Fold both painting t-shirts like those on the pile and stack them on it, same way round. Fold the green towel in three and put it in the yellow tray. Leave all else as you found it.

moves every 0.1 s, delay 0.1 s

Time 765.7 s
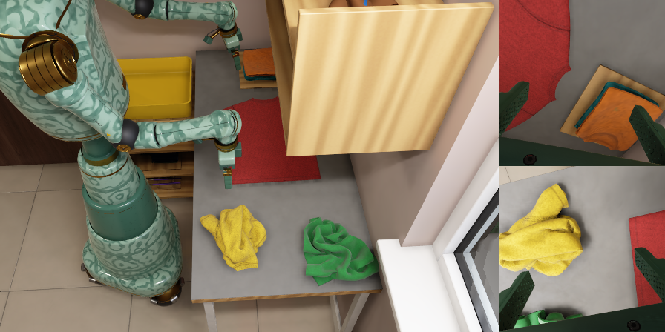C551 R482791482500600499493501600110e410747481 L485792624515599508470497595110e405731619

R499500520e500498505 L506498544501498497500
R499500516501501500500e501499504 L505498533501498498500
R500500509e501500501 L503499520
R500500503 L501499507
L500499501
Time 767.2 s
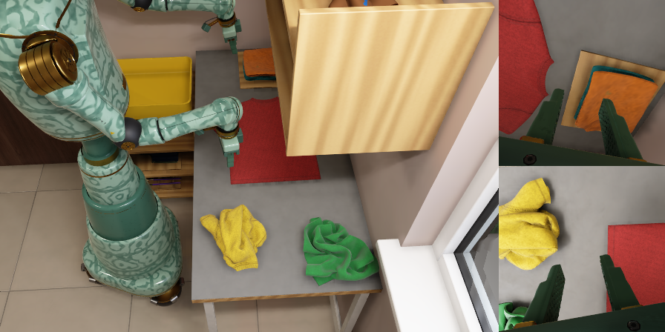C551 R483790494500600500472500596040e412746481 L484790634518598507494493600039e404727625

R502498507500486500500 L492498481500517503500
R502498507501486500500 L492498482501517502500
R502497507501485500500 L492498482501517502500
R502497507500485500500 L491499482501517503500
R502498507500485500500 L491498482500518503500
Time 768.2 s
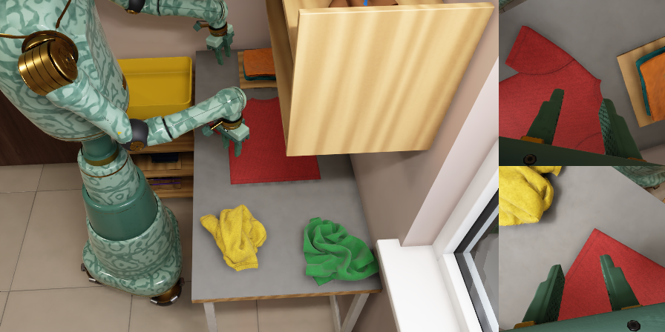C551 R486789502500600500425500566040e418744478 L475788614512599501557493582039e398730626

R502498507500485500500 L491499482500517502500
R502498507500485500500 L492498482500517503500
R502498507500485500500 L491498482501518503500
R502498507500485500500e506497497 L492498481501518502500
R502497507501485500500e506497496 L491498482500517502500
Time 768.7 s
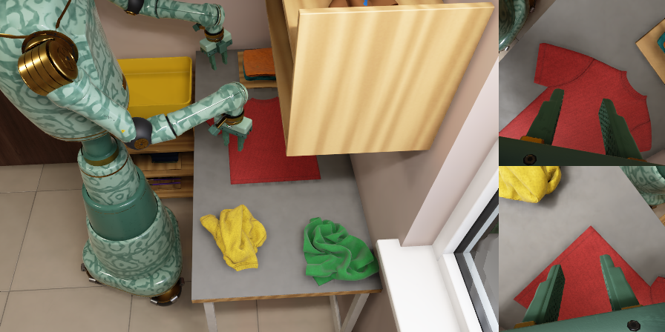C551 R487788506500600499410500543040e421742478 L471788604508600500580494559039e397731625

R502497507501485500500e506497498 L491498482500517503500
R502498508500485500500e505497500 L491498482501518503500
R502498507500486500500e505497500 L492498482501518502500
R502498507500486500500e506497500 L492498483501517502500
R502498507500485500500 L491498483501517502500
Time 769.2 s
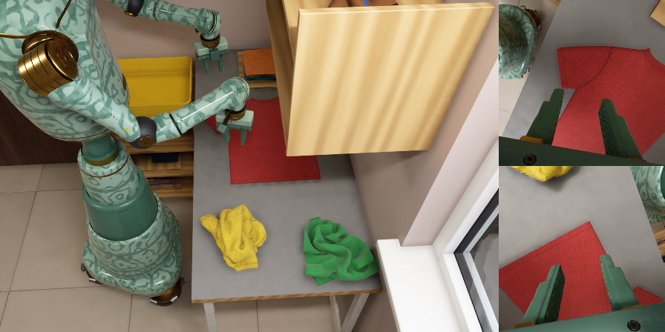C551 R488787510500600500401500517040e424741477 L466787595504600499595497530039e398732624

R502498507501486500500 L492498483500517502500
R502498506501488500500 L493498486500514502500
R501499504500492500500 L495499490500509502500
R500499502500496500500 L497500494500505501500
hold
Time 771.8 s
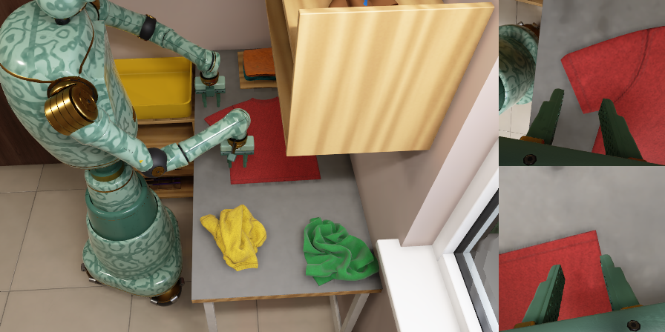C551 R489823513500600500400500495040e426775478 L463823587500600500600500505039e403761629

R500518500e502522498 L500518500e504517505
R500515500e503522497 L500515500e505516506
R500510500e503518496 L499510500e505511506
Le504503505
R500500500 L500500500
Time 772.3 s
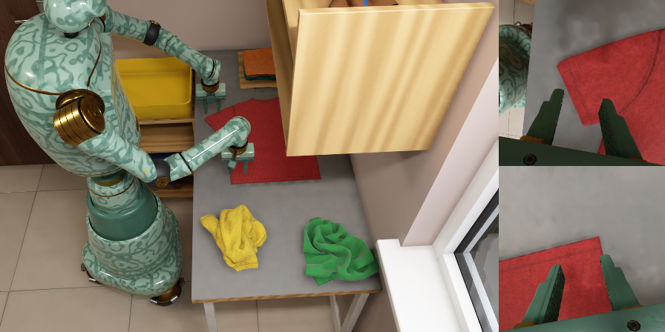C551 R490831513500600500400500495040e427787477 L463831588500600500600500505039e406769632

hold
hold
hold
R498503500500500500494 L499503500500500500495
R497506500 L497506500
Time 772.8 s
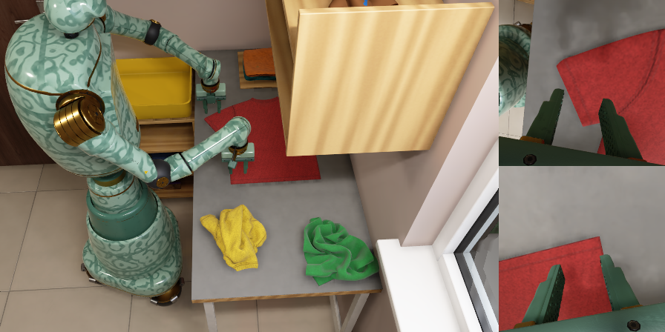C551 R490831513500600500400500495038e428787477 L463831588500600500600500505039e406769633

R496510501 L496510501
R496513501500499499500 L497513502
R497515501 L497515502
R498515500 L498515501
R498514500 L498515500
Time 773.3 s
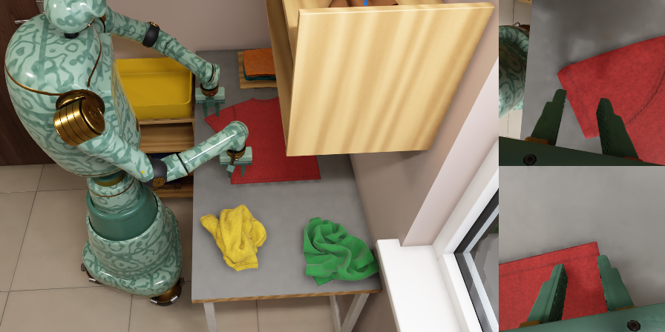C551 R488838513500600500400500495034e424788479 L461838588500600500600500505034e404771632

R499513500 L499514501
R500512500 L499511500
R500508500 L500508500
R499504500
hold
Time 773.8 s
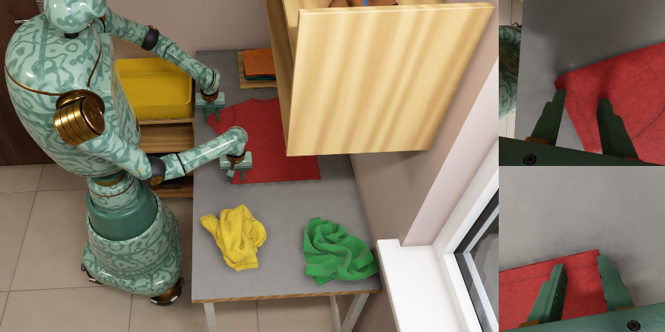C551 R488844513500600500400500495034e422789481 L461844588500600500600500505034e403773630

hold
hold
R500502500 L499503500
R500504499 L499505500
R500503500
hold
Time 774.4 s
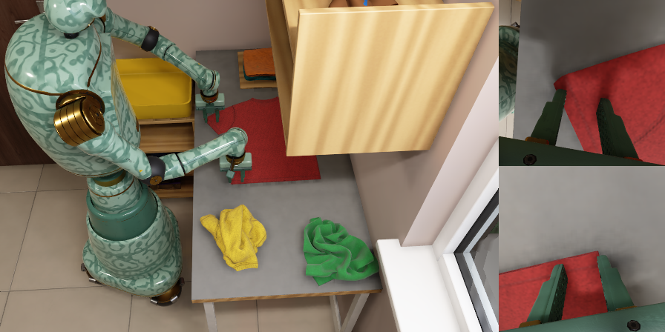C551 R488845513500600500400500495034e422789482 L461845588500600500600500505034e403774629

hold
R500502500 L500502500
R500504500 L500503500
L500503500
hold
hold
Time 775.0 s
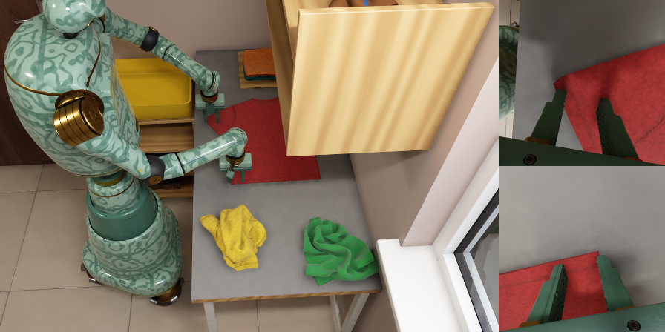C551 R488845513501600500400501495034e422789482 L461845588500600500600500505034e403774629

R500503500500500501497 L500503500500500500497
hold
L500503500500500500497
R499504500500500501497
L500503500500500500497
R498503500500500501497
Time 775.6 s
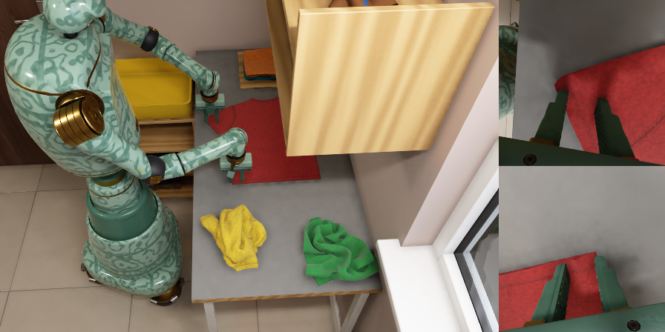C551 R488845513501600500400501495028e422789482 L461845588500600500600500505030e403774629

L500503500500500500497
R498504500500500501497
L499503500500500500497
R498503500500500501497
L500503500500500500497
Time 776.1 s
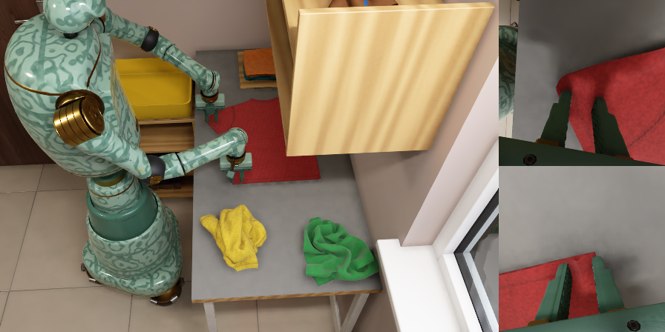C551 R488845513501600500400501495024e422789482 L461845588500600500600500505023e403774629

R498504500500500501497
L500503500500500500497
R498503500500500501497
L499503500501500500497
R498504499500500501497
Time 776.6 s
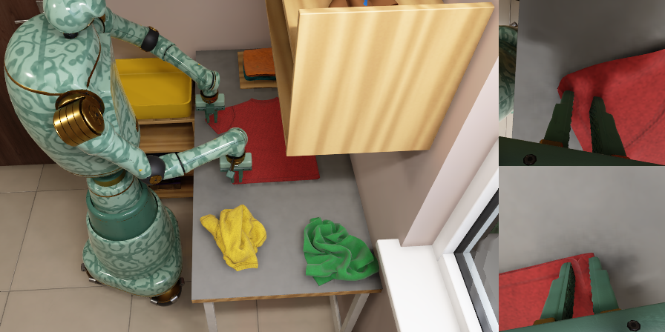C551 R488845513501600500400501495017e422789482 L461845588500600500600500505019e403774629

L500503501500500500497
R499504499500500501497
L500503501500499500497
R499504500500500501497
L500503500500500500497
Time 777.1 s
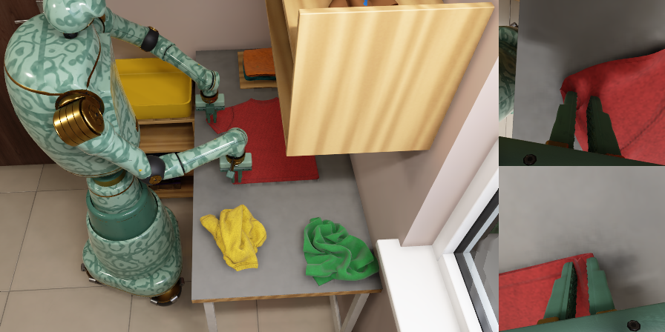C551 R488845513501600500400501495013e422789482 L461845588500600500600500505013e403774629

R498504499500500501497
L500503500500500500497
R499504499500500501497
Re501500497 L499503501500500500497
hold
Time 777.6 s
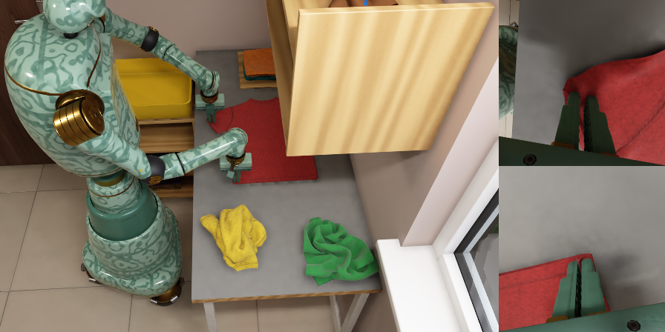C551 R488845513501600500400501495002e422789482 L461845588500600500600500505007e403774629

hold
R499504499500500500500
R499504499500500500508
hold
hold
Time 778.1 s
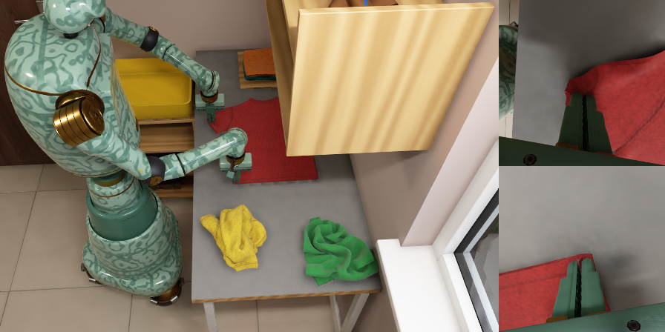C551 R488845513501600500400501495003e422789482 L461845588501600500600499505002e403774629

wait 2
R497500499500500501490 L498499500
R494496499 L495495500
R490493498 L491492500
R486491498 L486491499
R483493499 L482494499
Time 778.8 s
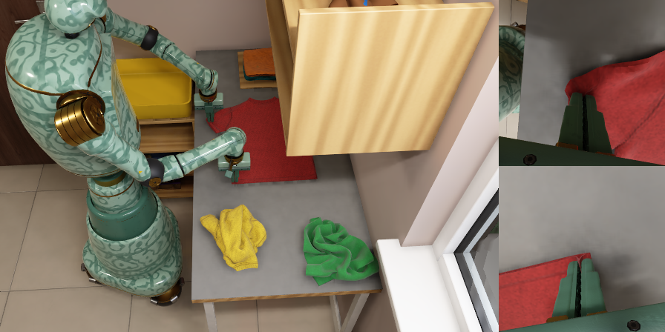C551 R486843513500600500400500495002e421790480 L459843588501600500600499505002e402773631

R482497499 L481497499
R480499498 L481499499
R480499498e486505490 L481499499
R480499498e487505490 L481499499
R480500499e486505492 L481499498500500501500
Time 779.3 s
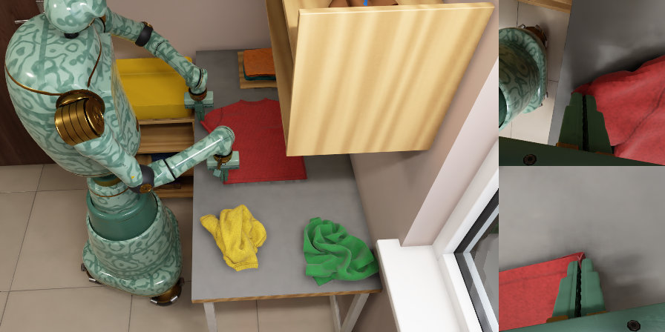C551 R476841512501600500400501495002e413793476 L450842588501600500600499505002e396773635

R480500499e486505493 L481499499
R480499499e486504493 L481500499
R480500499e486503493 L481500499
R480500498 L481500498
R481500498 L481500499
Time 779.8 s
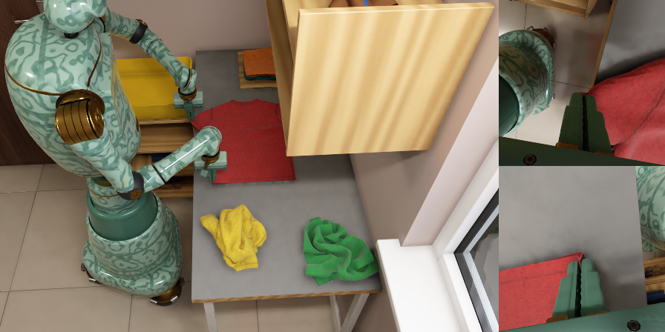C551 R465841512500600500400500495002e405796472 L439841587500600500600500505002e390772639

R480500499 L481500499
R480500499 L481500499
R481500498 L482500499
R484500499 L485500499
R489500499 L489500499
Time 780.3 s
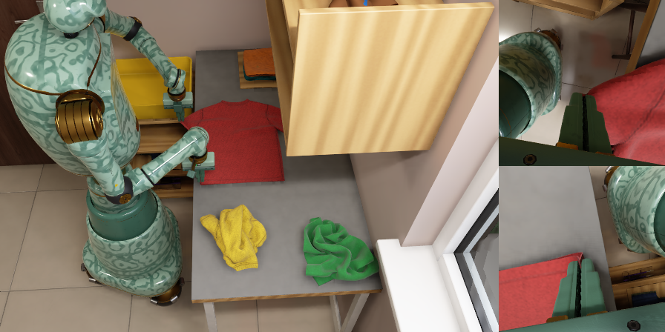C551 R455841511500600500400500495002e397797469 L430841587500600500600500505002e384771642

R494500499
L498500500
R500500500
hold
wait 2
R500498500 L500494500
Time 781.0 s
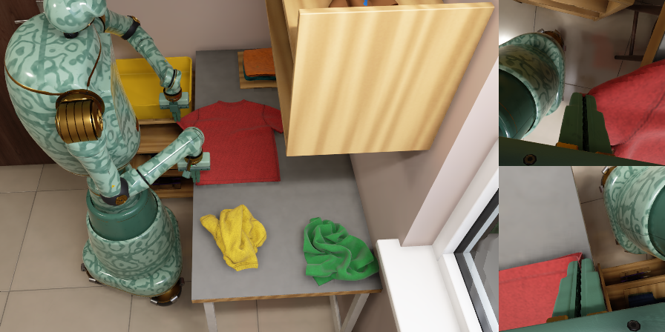C551 R452841511500600500400500495002e394797468 L427841587500600500600500505002e383771643

R500496500 L501489500
R501494500e506500495 L504483500
R503493500 L507479500
R504493500 L510478501
R504493500 L513479501
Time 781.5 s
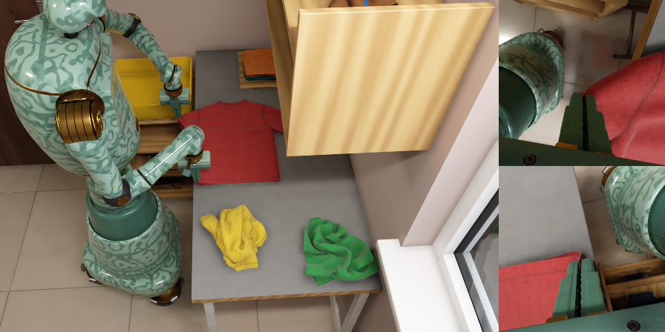C551 R452839511500600500400500495002e396797467 L428835587500600500600500505002e385769644

R506493500 L515482500
R507494500 L518483500
R508495500 L519485501
R508495500 L520487501
R508496500 L521489501
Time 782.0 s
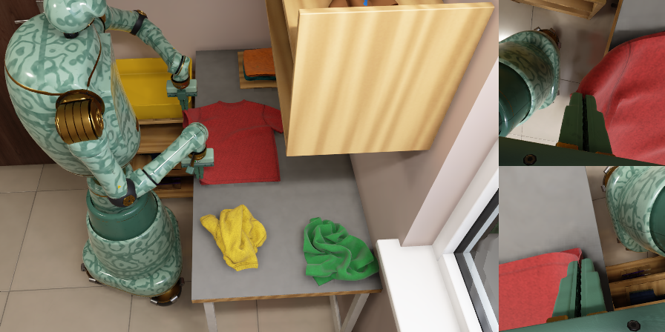C551 R456836511500600500400500494002e401797467 L437825587500600500600500505002e392766644

R508497501 L522490501
R509497501 L523492501
R509498500 L523494502
R509498500 L524495502
R510498501 L524496501
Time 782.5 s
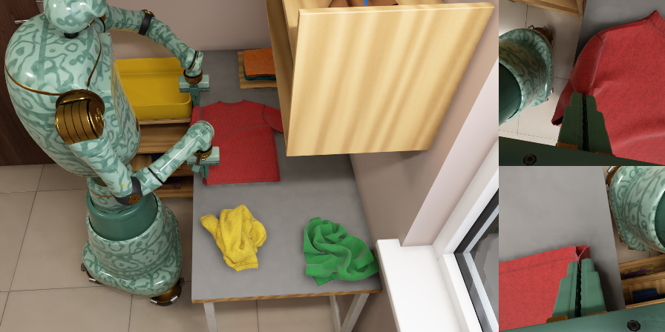C551 R461834511500600500400500495002e405796468 L449820588499600500600501505002e400764641

R510499501 L524497501
R509500501 L523499501
R509500501 L523501501e511504488
R509501500e507498501 L524502502
R509501500 L523503502
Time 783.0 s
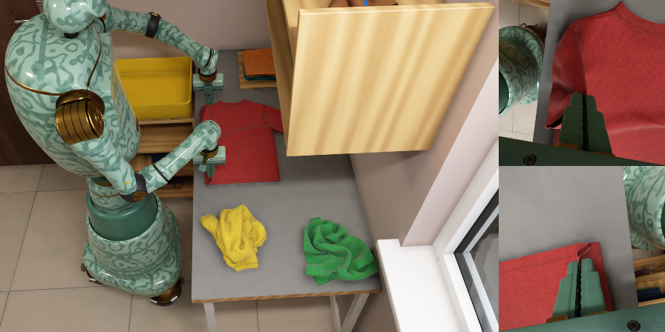C551 R466834512500600500400500495002e409795470 L462820588499600500600501505002e407764636

R509501500 L523505501
R509502501 L523507501
R509503500 L522508501
R508503500 L521509502
R507503501 L520511501
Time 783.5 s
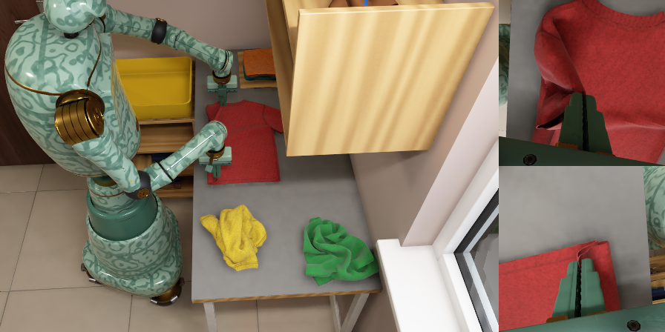C551 R471835512500600500400500495002e412794472 L475823589499600500600501505002e414765629

R507504501 L519513501
R507505500 L518515501
R506506500 L516517501
R505506501500500499500 L514519501
R504506500 L511521501
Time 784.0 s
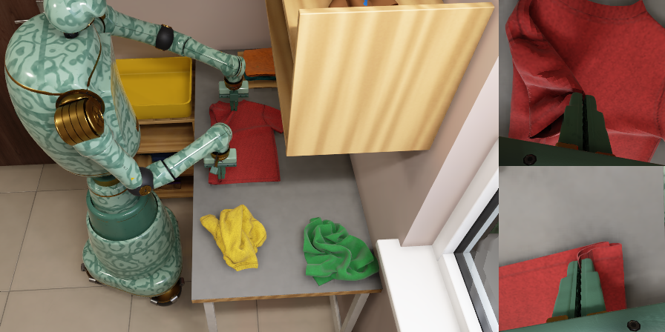C551 R475838512500600500400500495002e414793475 L485831590499600500600501505002e420766620

R503507500 L508521501
R502506500 L504517500
R501504500 L502512500
L501507500
hold
